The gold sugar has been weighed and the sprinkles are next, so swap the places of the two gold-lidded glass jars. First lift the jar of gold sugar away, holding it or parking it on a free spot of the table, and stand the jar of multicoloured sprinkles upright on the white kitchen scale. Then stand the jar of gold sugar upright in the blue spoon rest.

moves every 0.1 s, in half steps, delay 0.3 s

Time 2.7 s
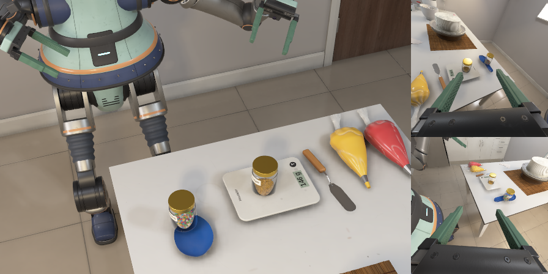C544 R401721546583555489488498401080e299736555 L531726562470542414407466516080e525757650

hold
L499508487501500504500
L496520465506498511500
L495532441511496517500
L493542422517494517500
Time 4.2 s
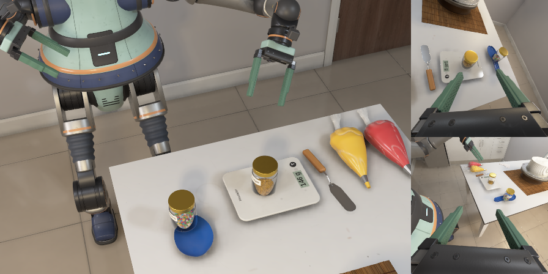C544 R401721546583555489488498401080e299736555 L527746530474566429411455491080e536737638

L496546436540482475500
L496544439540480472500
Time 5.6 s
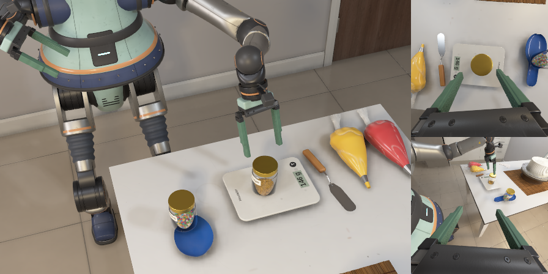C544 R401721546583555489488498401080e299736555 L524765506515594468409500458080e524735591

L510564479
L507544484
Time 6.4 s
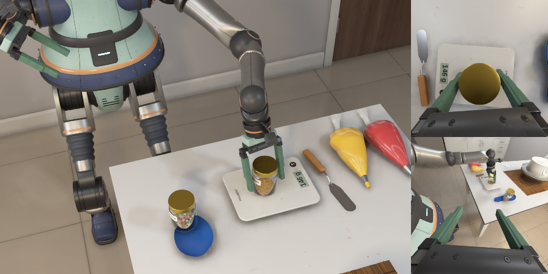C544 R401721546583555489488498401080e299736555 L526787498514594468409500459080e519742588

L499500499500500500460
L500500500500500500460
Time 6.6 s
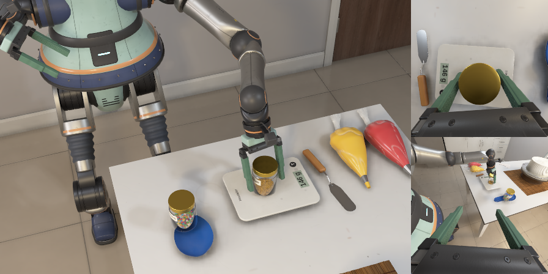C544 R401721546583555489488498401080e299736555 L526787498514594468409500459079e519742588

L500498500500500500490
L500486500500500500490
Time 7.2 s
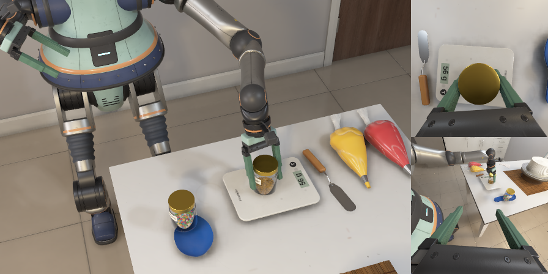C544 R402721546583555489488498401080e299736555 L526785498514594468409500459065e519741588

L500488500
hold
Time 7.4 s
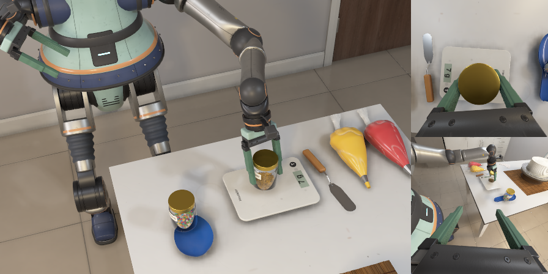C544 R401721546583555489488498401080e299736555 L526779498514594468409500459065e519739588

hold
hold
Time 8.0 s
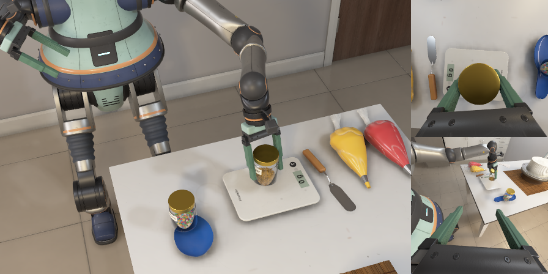C544 R401721546583555489488498401080e299736555 L526777498514594468409500459065e520737587

L405500498500518500500
L405500498500518500500
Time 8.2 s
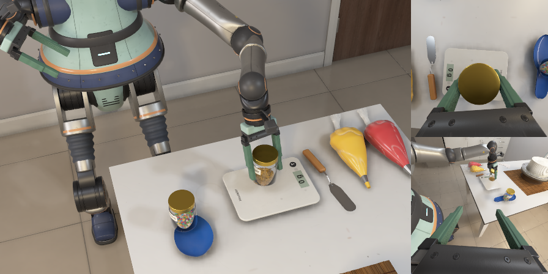C544 R402721546583555489488498401080e299736555 L524777498514594468408500460065e519738587

L410502497500518500500
L428510498501516501500
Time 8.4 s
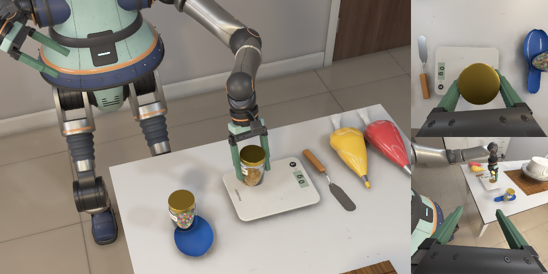C544 R401721546583555489488498401080e299736555 L515777498512594467406500465065e518740586

L446516500501512501500
L463520500500508500500
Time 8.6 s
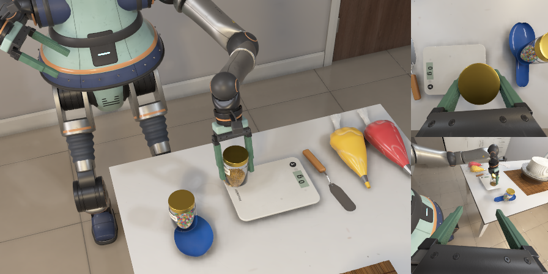C544 R402721546583555489488498401080e299736555 L505777498510593466404500471065e516741585

L472526500500506500500
L480532500500506500500
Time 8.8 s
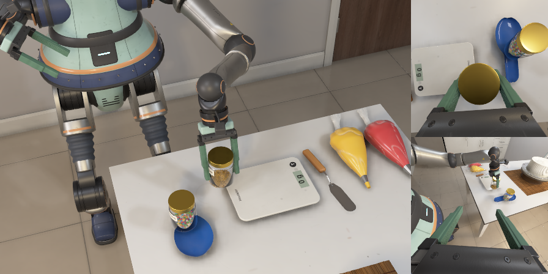C544 R401721546583555489488498401080e299736555 L497778498508594466403500477065e514742584

L487534499
L493534499500502500500
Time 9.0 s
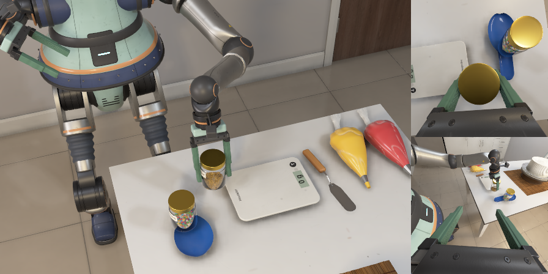C544 R401721546583555489488498401080e299736555 L492780498507594466402500480065e513744583

L497532500
L499526501
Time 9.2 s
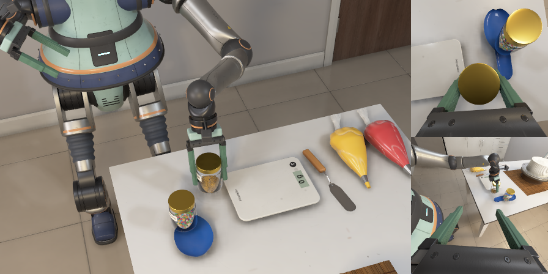C544 R401721546583555489488498401080e299736555 L490783498506594466402500482065e512745584

L500516500
hold
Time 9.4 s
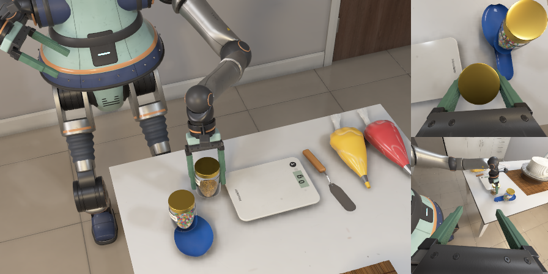C544 R401721546583555489488498401080e299736555 L489787498506594466401500483065e512747584

hold
L501502501
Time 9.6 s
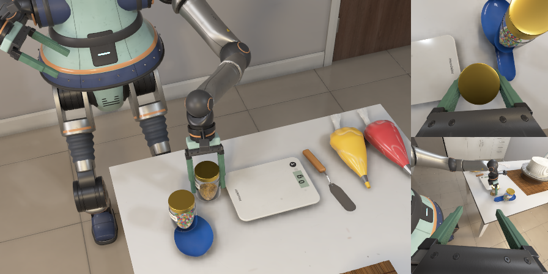C544 R401721546583555489488498401080e299736555 L489790498506594466401500483065e511748585

hold
L501504501500500500515
hold
L500500500
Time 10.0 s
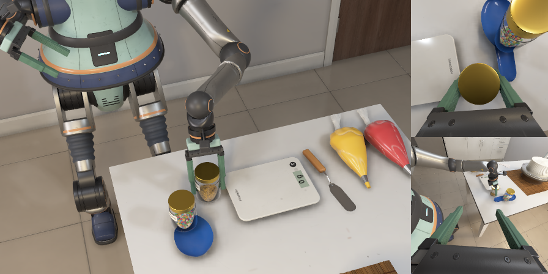C544 R401721546583555489488498401080e299736555 L489791498506594465401500483065e511748585

hold
L499484504
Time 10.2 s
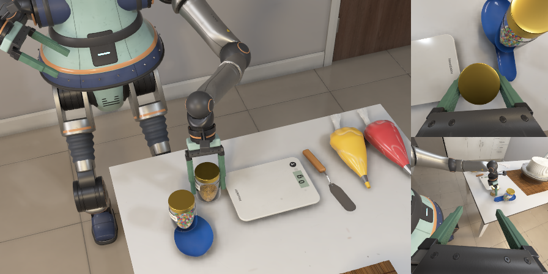C544 R401721546583555489488498401080e299736555 L489791498506594465401500483071e511749585

L496462513
L494436523
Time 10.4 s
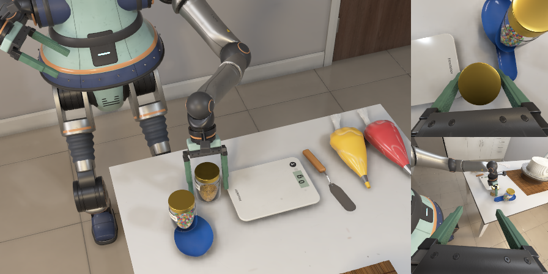C544 R401721546583555489488498401080e299736555 L489792498506594465401500483080e511749585

L494414531
L493412530500502500500
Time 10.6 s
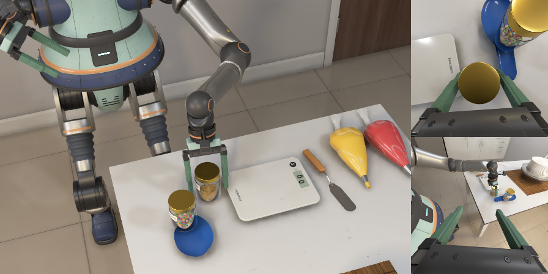C544 R401721546583555489488498401080e299736555 L489790499506594465401500483080e512748585

L491424523500504500500
L490442513500506500500
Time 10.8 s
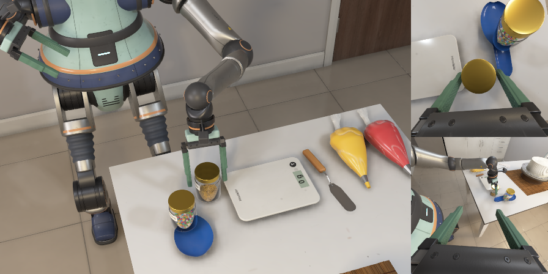C544 R401721546583555489488498401080e299736555 L488784501506594465401500483080e513746585

L490458501e494490489
L489470491500504500500
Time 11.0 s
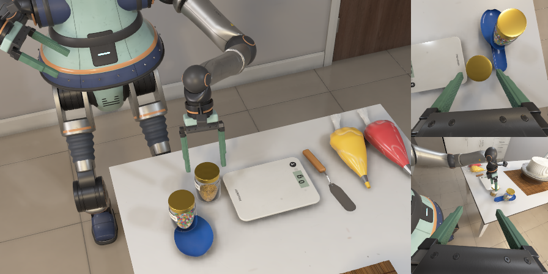C544 R401721546583555489488498401080e299736555 L488774505506593465401500484080e516743586

L486480486
L485486476497502500500
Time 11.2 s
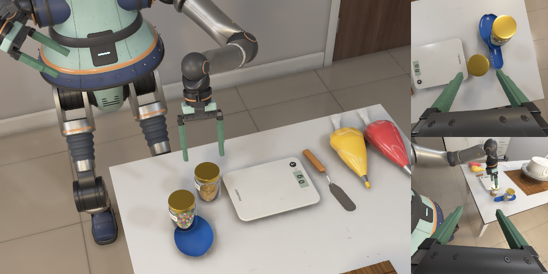C544 R401721546583555489488498401080e299736555 L487767506505593464401500486080e516740585

L480492460497504500500
L472498441497506500500
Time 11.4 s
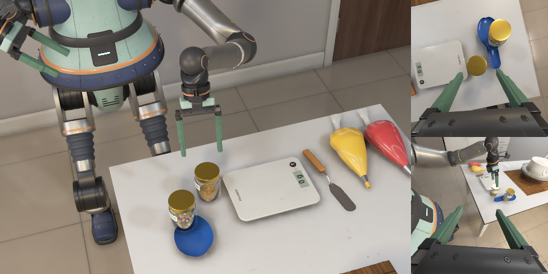C544 R401721546583555489488498401080e299736555 L485763506505593464401500487080e515740583

L462504419497508500500
L462508416497508500500
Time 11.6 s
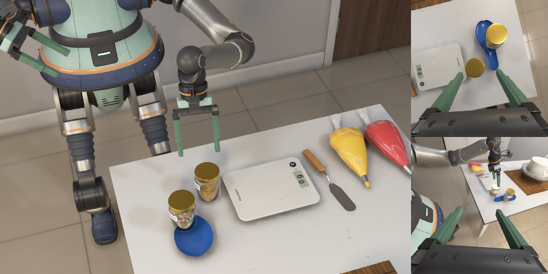C544 R401721546583555489488498401080e299736555 L484762503504593463401500488080e513738581

L468508431496506499500
L479504453
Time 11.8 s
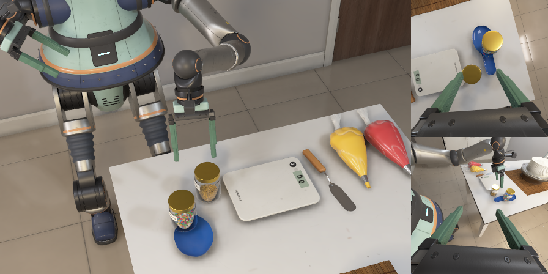C544 R402721546583555489488498401080e299736555 L481761497503593463400500490080e509737577

L492502480
hold
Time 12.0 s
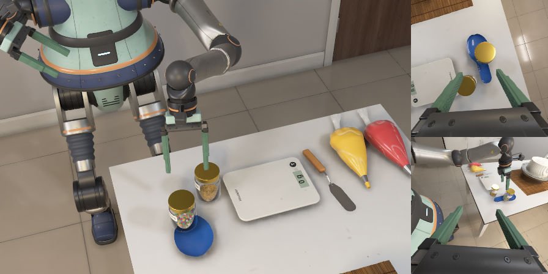C544 R401721546583555489488498401080e299736555 L476762488502593462400500493080e503734571

hold
hold
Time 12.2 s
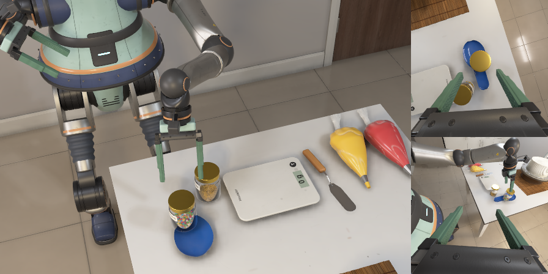C544 R401721546583555489488498401080e299736555 L473763482502592461400500495080e498732568

L500524489500502500500
L501548479
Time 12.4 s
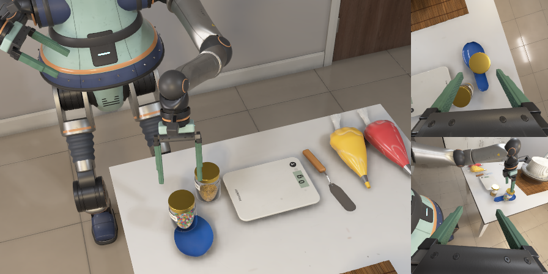C544 R401721546583555489488498401080e299736555 L473763482502592461400500495080e498732568

L502572470
L503582466
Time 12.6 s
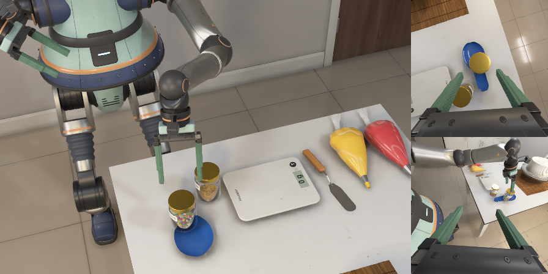C544 R401721546583555489488498401080e299736555 L473763482502592461400500495080e498732568

L502572470
L500556477
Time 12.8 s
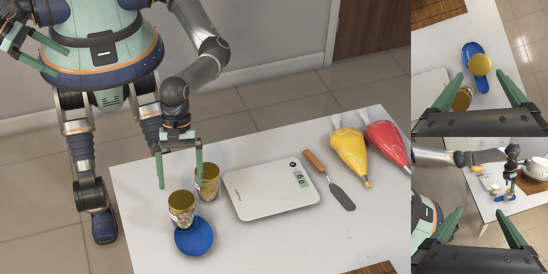C544 R401721546583555489488498401080e299736555 L473768480502592461400500496080e496733568

L500538483
L500524489
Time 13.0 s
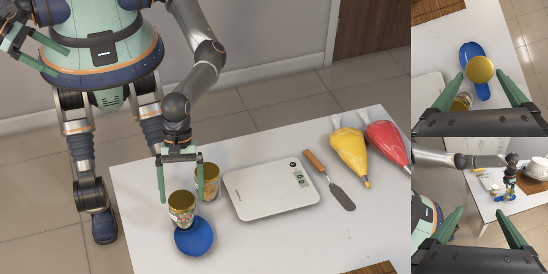C544 R401721546583555489488498401080e299736555 L473777476502592461400500496080e493735567

L500512494
hold
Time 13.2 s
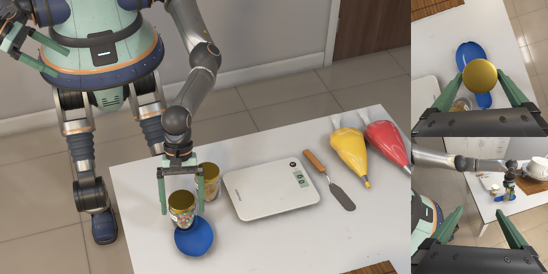C544 R401721546583555489488498401080e299736555 L473783473502592461400500496080e490736566

hold
L501500501500500500460
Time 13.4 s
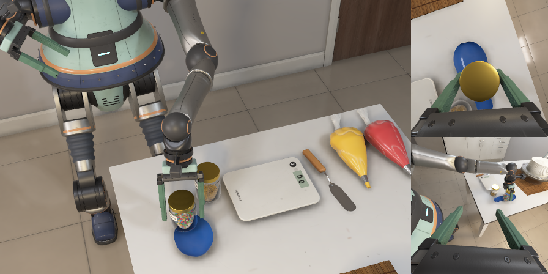C544 R401721546583555489488498401080e299736555 L473786472502592461400500496080e488736565

L501500501500500500460
L500500500500500500460
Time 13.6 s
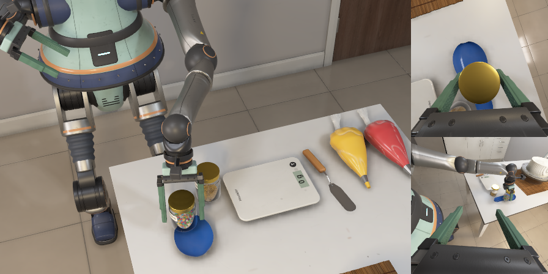C544 R401721546583555489488498401080e299736555 L473787472502592461400500496080e488736565

L500500500500500500460
L500500500500500500490
